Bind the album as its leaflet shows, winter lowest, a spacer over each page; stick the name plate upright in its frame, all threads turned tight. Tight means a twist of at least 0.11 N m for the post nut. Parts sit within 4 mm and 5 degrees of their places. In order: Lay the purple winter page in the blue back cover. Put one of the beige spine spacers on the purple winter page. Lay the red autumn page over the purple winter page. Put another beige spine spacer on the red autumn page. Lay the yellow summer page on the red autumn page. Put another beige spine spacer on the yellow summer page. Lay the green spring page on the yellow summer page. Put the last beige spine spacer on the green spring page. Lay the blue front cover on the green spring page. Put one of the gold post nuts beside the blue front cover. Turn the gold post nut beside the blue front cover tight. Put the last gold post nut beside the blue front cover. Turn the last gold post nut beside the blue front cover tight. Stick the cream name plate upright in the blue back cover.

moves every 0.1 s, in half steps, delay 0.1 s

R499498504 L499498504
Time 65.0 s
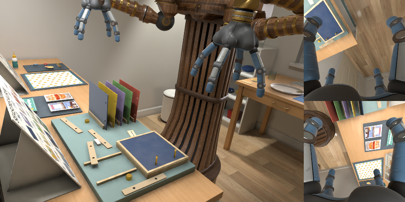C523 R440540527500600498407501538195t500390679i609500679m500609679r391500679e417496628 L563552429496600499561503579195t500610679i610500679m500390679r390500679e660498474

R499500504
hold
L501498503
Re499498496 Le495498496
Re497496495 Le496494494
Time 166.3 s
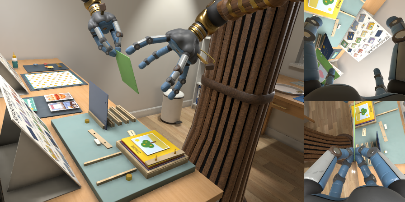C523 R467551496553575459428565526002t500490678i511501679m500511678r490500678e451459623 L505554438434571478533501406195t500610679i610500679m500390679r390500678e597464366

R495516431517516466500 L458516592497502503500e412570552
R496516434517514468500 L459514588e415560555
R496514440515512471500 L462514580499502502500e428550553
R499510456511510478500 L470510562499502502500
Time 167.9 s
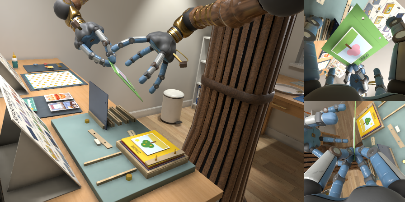C523 R465556476572559463460578548002t500490678i511501679m500511678r490500678e444474595 L490561465431569478531500405195t500608679i609500679m500392679r391500679e570486385

L477524493t500499500i498500500m500501500r502500500
L481520494t500496501i495500502m500505502r505500502
Ri467495476m499470478 L487514494502500501500t500501500i501500500m500499500r501500500
L489512494t500498500i495500501m500504501r506500501
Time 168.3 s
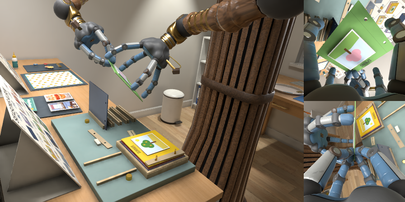C523 R465556476572559463460578548002t500490678i511501679m500511678r490500678e444474595 L484566463431569478531502405189t500605680i604500680m500396681r396500680e570488386

L491512495t500501499i502500498m500498498r498500499
L496506499t500499500i500500499m500500499r499500500
L500500500t500495501i495500501m500505501r505500501
Lt500500499i501500499m500499499r498500499
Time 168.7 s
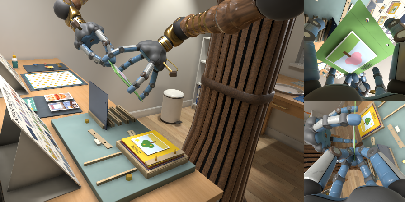C523 R465556476572559463460578548002t500490678i511501679m500511678r490500678e444474595 L482568463431569479531502405190t500605680i604500679m500396680r397500680e570489386

Lt500496499i497500499m500503499r502500499
Lt500497499r501500499
Li497500499m500503499r503500499
Lt500497500i495500500m500504500r503500500
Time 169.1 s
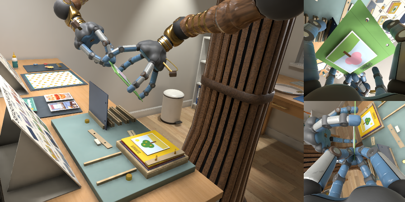C523 R465556476572559463460578548002t500490678i511501679m500511678r490500678e444474595 L482568463431569479531502405180t500599679i600500679m500400679r401500679e570488386

Lt500497500i495500500m500505500r504500500
Li495500500m500505500r504500500
Lt500499500i495500500m500499500r504500500
Lt500502500i495500500m500499500r504500500
Li495500500r504500500
Li495500500r504500500
Lt500501500i495500500r504500500
Li494500500r504500500
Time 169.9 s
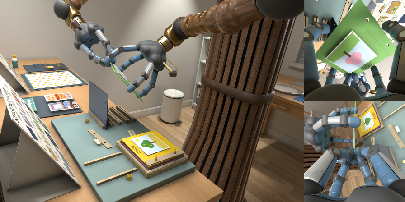C523 R465556476572559463460578548002t500490678i511501679m500511678r490500678e444474595 L482568463431569479531502405178t500599679i590500679m500401679r408500679e570488386

Li494500500r504500500
Li494500500r504500500
Li499500500r504500500
Ri467494476m499471479r534499474 Lr504500500
R504498499 Lr505500500
Lt500493500i496500500m500504501r502500500
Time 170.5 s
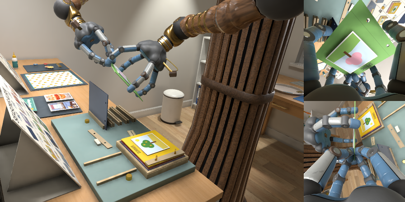C523 R465556476572559463460578548002t500490678i511500679m500511678r490500678e444474595 L482568463431569479531502405179t500600679i584500679m500401679r415500679e570488386

Lt500490501i490500501m500509502r507500501
Lt500491501i489500501m500510502
Lr508500501
Lr507500500
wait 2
Rt500517489i474497482m499478485r526499481
Rt500506497i491498495m500492496r510500495
Rt500499500i501500500m500501500r499500500
Rt500499500i501500500m500501500r499500500
Rt500499499i501500499m500501499r498500499
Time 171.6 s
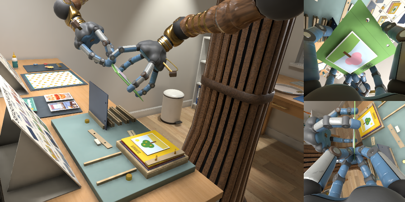C523 R465556476572559463460578548004t500488679i512501679m501512678r489499679e444474595 L482568462431569479531502405173t500596679i583500679m500403679r417500679e570488386

Rt500498499i502499499m499502499r498500499
Rt500495499i506499499m499505499r494500499
Rt500490500i510499500m499508501r490501500
Rt500491500m500508501
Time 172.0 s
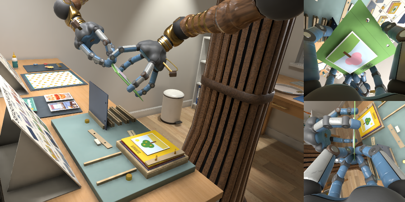C523 R465556476572559463460578548010t500485678i515501678m500515677r486499678e444474595 L482568463431569479531502405173t500596679i583500679m500403679r417500679e570488386

Rt500495501i505500501m500505501r495500501
hold
hold
R502496501t500501500
R492490504
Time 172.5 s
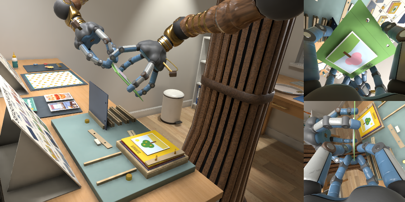C523 R465556476572559463460578548025t500477679i523500679m500522678r478500679e444474595 L482568463431569479531502405173t500596679i583500679m500403679r417500679e570488386

R484484510e493486496 L505500497
R477478514 L511510491504498495500
R474476517 L520522483506494487500e508490488
R481486515498498506500 L533536471511492478500
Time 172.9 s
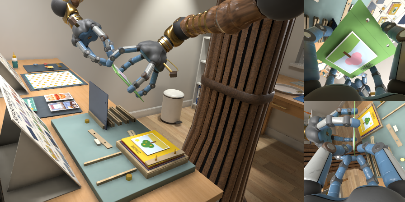C523 R461553478572559463460578548025t500478679i523500679m500522678r478500679e443471596 L483569462432570479532503405173t500596679i583500679m500403679r417500679e571488386

R487502515494494513500 L542548461514490471500
R488516517489492520500 L548556455517488468500
R484522524487490527500 L549562453518486464500
R477528533483486534500 L551564451519486462500
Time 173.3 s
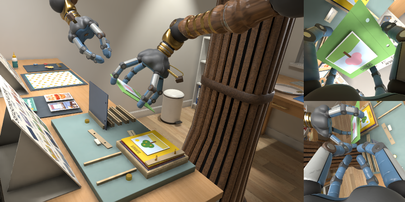C523 R456553482568563463452577543025t500478679i523500679m500522678r478500679e443469599 L491580454449584482540505408173t500596679i583500679m500403679r417500679e576486382

R473532540481484538500e511496537 L551562451519486462500
R472534541481482540500e514494542 L549562451519486462500
R473534540478482541500e517498545 L549562453519488462500
R473534538479484539500 L546558456517488466500
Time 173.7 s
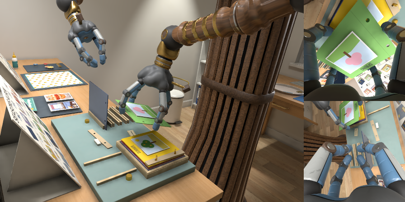C523 R450561490553575460428565525025t500478679i523500679m500522678r478500679e446468609 L503595444476597490551504414173t500596679i582500679m500403679r417500679e581484378

R476532536481486538500 L540552460515488471500
R480528529486488531500 L528544473511492480500
R487530521490492524500 L515536486506498489500e486508510
R494532513493496515500 L508520496
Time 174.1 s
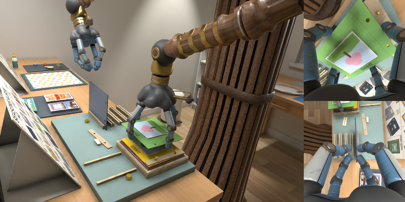C523 R443569497536581454411545508025t500478679i523500679m500522678r478500679e452470620 L511607436497600500558502419173t500596679i582500679m500403679r417500679e583484378

R498530506
R501518503
hold
R504498499 Lt499492501i492500500m500508501r507499500
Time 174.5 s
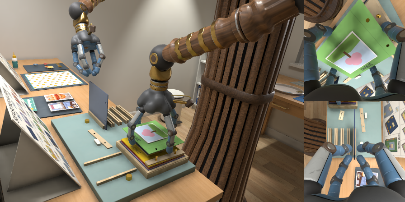C523 R442575499532582452408539505025t500478679i523500679m500522678r478500679e454474621 L512610435499600501558501419173t500596679i582500679m500403679r417500679e581484378

hold
L503500497
L504500487
L504500474
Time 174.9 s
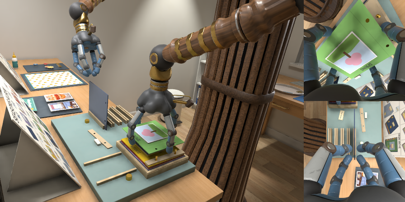C523 R442575499532582452408539505025t500478679i523500679m500522678r478500679e454473621 L512610435499600501558501419173t500595679i582500679m500402679r417499679e581484378

R503498499 L503500470501500498500
L504502474
L505504485
L504506495
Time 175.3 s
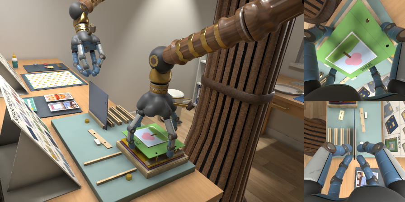C523 R442575499532582452408539505025t500478679i523500679m500522678r478500679e454473621 L512610430500600501558501419173t500595679i582500679m500402679r417499679e583483377

L502508501
L502508501
L502510501
L502510501
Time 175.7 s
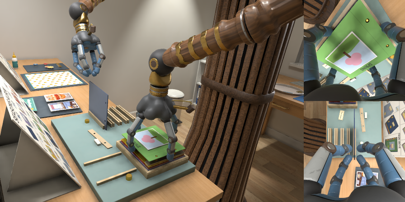C523 R442575499532582452408539505025t500478679i523500679m500522678r478500679e454473621 L512612429500600501558501419173t500595679i582500679m500402679r417499679e583484377

L504510501
L504508499
L503504499
hold
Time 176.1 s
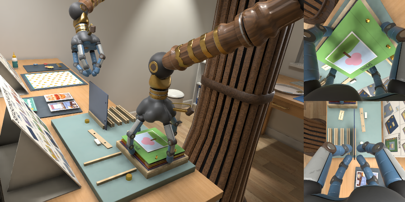C523 R442575499532582452408539505025t500478679i523500679m500522678r478500679e454473621 L512615429500600501558501419173t500595679i582500679m500402679r417499679e583485378

hold
L504504501t499492501i490500500m500512502r510500501
L504506501t500493501i491500500m500510502r509500501
Lt500498500i497500500m500503501r503500500
L502504501500500500500t500501500i501500500m500499500r499500500
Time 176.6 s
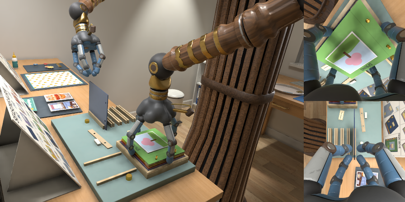C523 R442575499532582452408539505025t500478679i523500679m500522678r478500679e454474621 L512615429500600501558501419173t500595679i582499679m499403679r416499679e583486378

Lt500501500i501500500m500498500r499500500
Lt500502500i502500500m500498500r498500500
L504498499t500502500i502500500m500497500r498500500
L504496499t500504500i507500500m500495500r493500500
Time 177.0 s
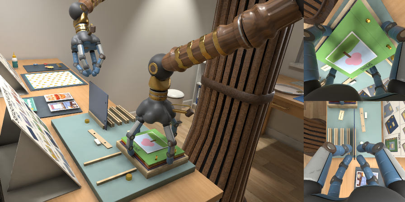C523 R442575499532582452408539505025t500478679i523500679m500522678r478500679e454474621 L512616429500600501558500419177t500598679i585499679m499400679r414499679e583486379

L503492499t500507500i517500500m500491500r484501500
L502484501t500511500i521500500r480501500
L502468501t500506501i518501500r483501500
L498456499t500497501i495501500m501505500r505500500e494472487
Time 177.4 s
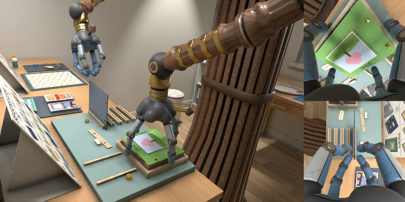C523 R442575499532582452408539505025t500478679i523500679m500522678r478500679e454473621 L512614429500600501558501419194t500606679i600499679m499391679r399500679e583485378

L479456500500506500500t500480500i488500500m501511500r512500500
L458466499500514500500t500484500m500512500r511500500
L441480500501520498500i491500499m500512500r509500499
L431490499501524498500i489500500m500512500r511500500
